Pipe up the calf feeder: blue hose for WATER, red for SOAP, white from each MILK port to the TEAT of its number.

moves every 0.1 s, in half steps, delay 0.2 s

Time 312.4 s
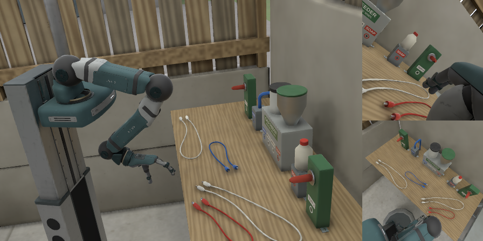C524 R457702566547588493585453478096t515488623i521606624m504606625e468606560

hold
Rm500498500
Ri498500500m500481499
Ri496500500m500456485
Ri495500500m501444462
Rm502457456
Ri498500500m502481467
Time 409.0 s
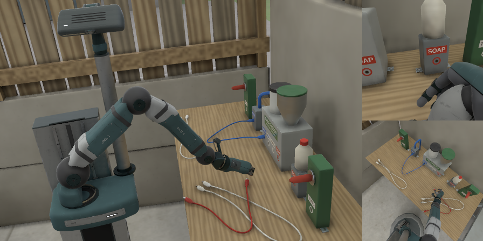C524 R544716584533570564589501454013t515527624i515567625m507543574e450611546

hold
R500498500500500500500
hold
R496498500
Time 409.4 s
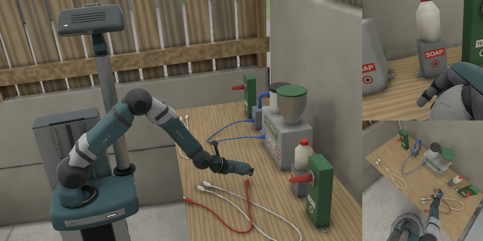C524 R545716584535567565588500453013t515527624i515567625m507543574e450612547

R483496497491494500500
R467494496481488498500
R454492493475482499500
R450490493471480501500
R447490493471478501500
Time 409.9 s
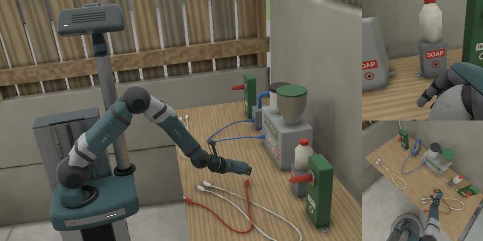C524 R539715583532572561591495458013t515527624i515567625m507543574e447608546

R445492493470478499500
R445492493470476499500
R445492493471476501500
R447492493471476501500
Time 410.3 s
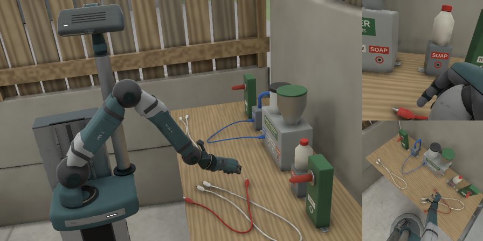C524 R528714580524584548596487476013t515527624i515567625m507543574e440601545

R447490493473476500500
R447492493473476500500
R447492493473476500500
R447492493473476500500
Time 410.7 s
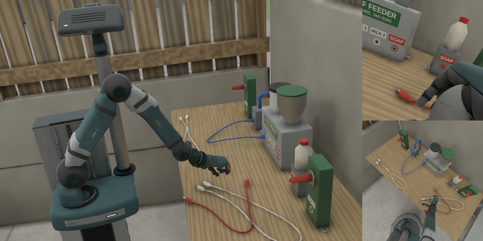C524 R516712578517593533599484496013t515527624i515567625m507543574e432595543

R446492491473474500500
R446492491475474499500
R449492492476474501500
R449494492476474501500
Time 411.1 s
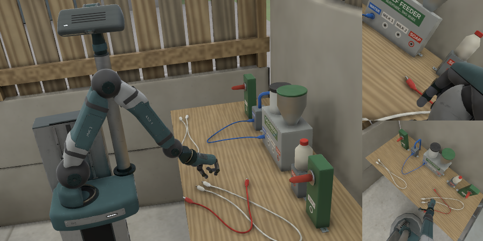C524 R504711575513598516597484518013t515527624i515567625m507543574e424590541

R448494490475472499500
R448494490475472499500
R448494490478472500500
R448496490478474500500
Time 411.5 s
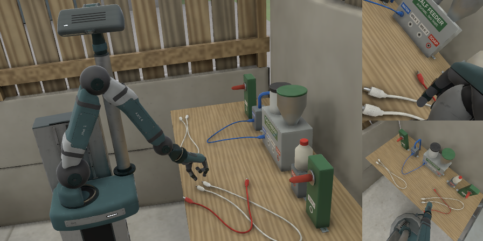C524 R492709572513599498590489543013t515527624i515567625m507543574e416586539

R450498489478474500500
R455510491480474501500
R462524492484478499500
R478538495491488500500
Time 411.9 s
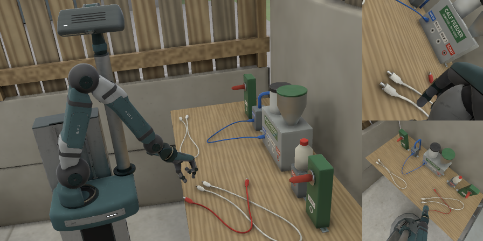C524 R481709569515598485579497561013t515527624i515567625m507543574e409584538

R492546497496496502500
R498532501
R500512500500500500500
hold
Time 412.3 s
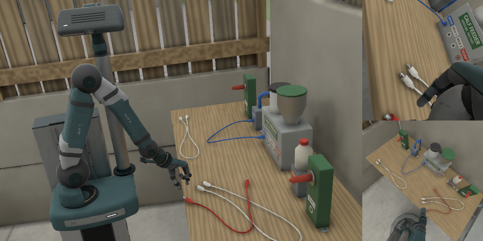C524 R479717568515597482576500565013t515527624i515567625m507543574e416586540

hold
R514522493500504500500
R527544482500508500500
R528554480500508500500
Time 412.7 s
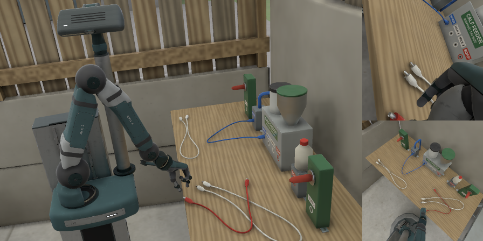C524 R479719567516597481576500565013t515527624i515567625m507543574e418587541

R521552483500506500500
R511544490
R504534496
R499518498
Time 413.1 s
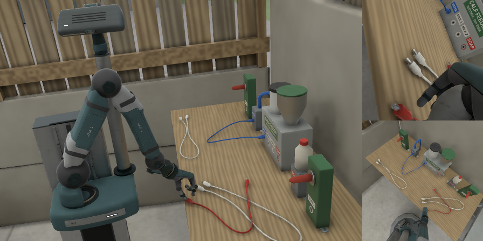C524 R484729564514597481579501561013t515527624i515567625m507543574e431594544

hold
hold
R500500500t500504500i500495500
hold
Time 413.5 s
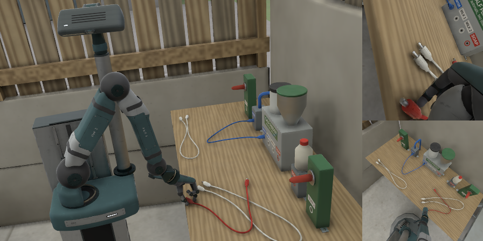C524 R484733564515597481579500561013t515527624i515567625m507543574e433596545

Ri500495500
Rt500503500i500494500
Rt500503500i500495500
Rt500503500i500499499
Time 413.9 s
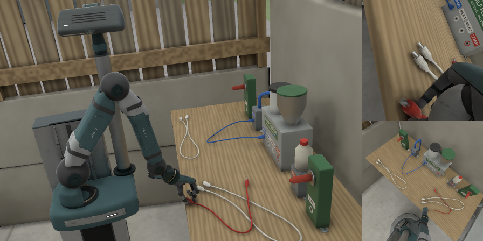C524 R484733564515597481579500561007t515531624i515562626m507543574e433596545

Rt500505499i501493498
Rt502515495i503483494m500500497
Rt503525490i505474489
Rt503526489i505473487m500500497
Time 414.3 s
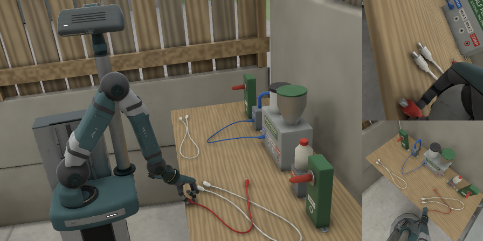C524 R484733564515597481579500561004t515532624i516559625m507543574e433596545

Rt503526489i505473487m500500497
Rm500500497
Rm500500497
Rm500500497
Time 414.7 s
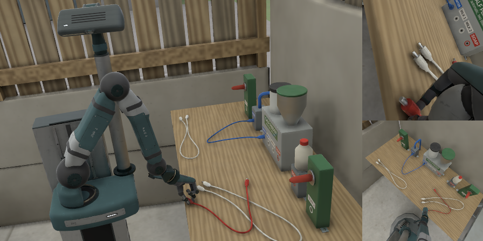C524 R484733564515597481579500561002t515534624i516559625m507544570e433596545

hold
R500498500m500500497
R500486500
R500468500m500500497
R500452500
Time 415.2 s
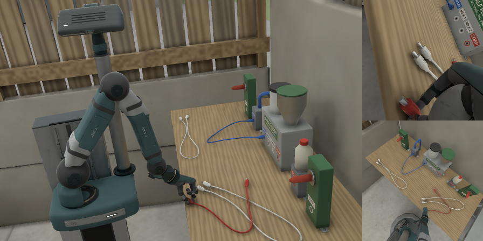C524 R484731564514597481579501561002t515534624i517559625m507544565e432595544

R500444500
R500444500m500501499
R500450500
R500470500
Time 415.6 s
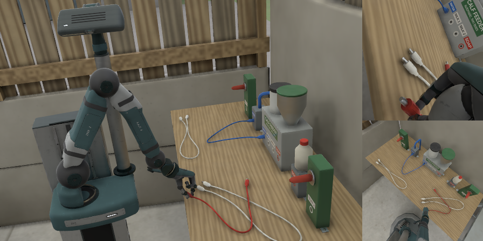C524 R484722564515597481579500561002t515534624i517559625m507544564e421588541

R500490500
hold
hold
R510500502504508504500
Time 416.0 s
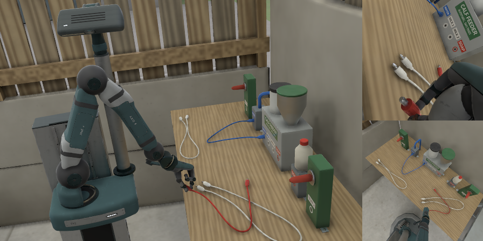C524 R484717564515597481579500561003t515534624i517559625m507545563e417586539

R522502505508516512500
R531506509509520518500
R535506512510524520500
R537504511511526522500
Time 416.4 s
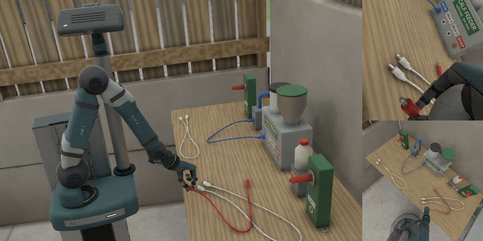C524 R488717565505599484584504553003t515534624i517559625m507545563e420588540

R538504510509528522500
R539506512509528522500
R539506512508530521500
R538506510507530519500
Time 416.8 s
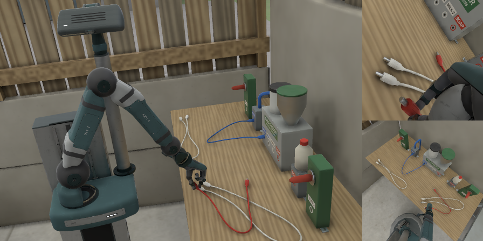C524 R494718568488599491591514538003t515534624i517559625m507545563e427591542

R538506510507530519500
R537508513505530520500
R537508513505530520500t504525489
R537508511503530519500
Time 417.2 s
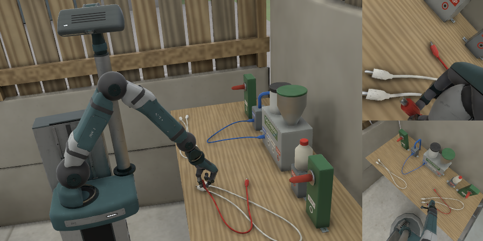C524 R502720571472596501595527518003t515534624i517559625m507545563e435597544

R537506511503530519500
R537506513503532519500
R537508513501532520500
R541512520500530518500
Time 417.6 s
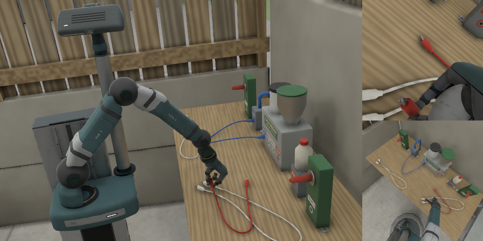C524 R511721574458590512590543494003t516534623i517559625m507545563e443604546

R542516531499528516500
R537524549497516513500
R532530565499502507500
R526530565499494503500
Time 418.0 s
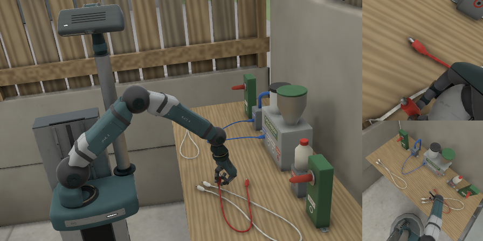C524 R518724580450584520582553478003t516534623i517559625m507545563e452615550

R518524558500492500500
R512514547501494497500
R509506536502496499500t502519493i503479491
R503502521500498500500t501507498i501493498
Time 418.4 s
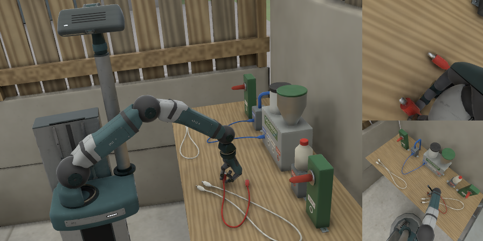C524 R523730593447583518581555481003t516534624i517559625m507545563e456625557

R501502506t500499500i500501500
Rt500497500i500503500
Rt500495500i500505500
Rt499494500i499507499m500501503
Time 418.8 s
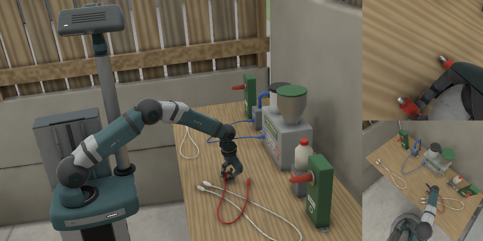C524 R524730597447583517581555482005t517533624i516560626m507545563e456627558

Ri499505500m500498507
Rt499498500m500498508
R500494500m499499507
R500472500501500497500m499501505
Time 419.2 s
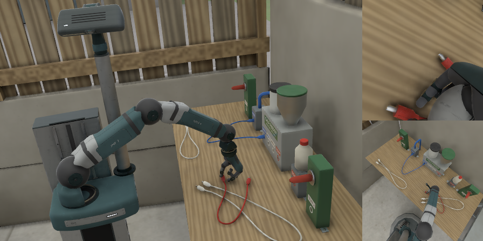C524 R524730596447583517581555482013t516527624i516567625m507543569e456627558

R497450499502502495500m500500502
R495452498506506486500m500500502
R492468497513512476500m500500501
R492480497515516472500
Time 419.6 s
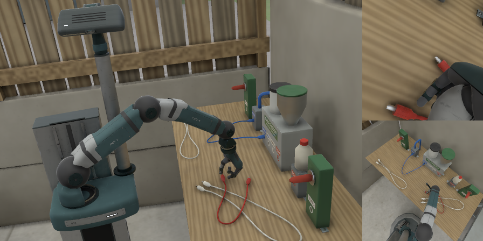C524 R524723597450585519583553482014t516527624i516567626m506543573e453620557

R492486497517516471500
R492492497518514469500
R491492495519514471500
R491492495519514471500
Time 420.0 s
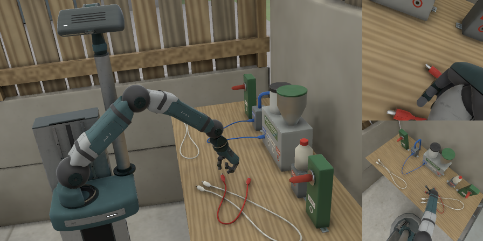C524 R523719597475590536591534477014t516527624i516567626m506543574e445609553

R492494497522514472500
R492494497522514472500
R492494497522512472500
R493494499523510473500
